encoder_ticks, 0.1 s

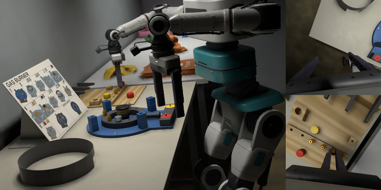R joints 100 87 -112 97 -91 78 20, 379 -518 45, 0 0 -100, -17 -99 0, 16. L joints 113 69 -107 96 -81 94 -151, 449 409 177, 0 0 -100, 5 -100 0, 128. Torso joints 344. Base. Camera 867 1586 587, -26 -92 -28, -94 31 -14
3181,3039,778,3153,1013,2931,2274,16,3332,2832,832,3138,1122,3113,330,128,344,0,0,2048

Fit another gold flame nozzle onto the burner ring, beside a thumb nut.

3207,3036,816,3179,1020,2996,2302,0,3331,2832,832,3137,1122,3113,329,128,345,0,0,2048
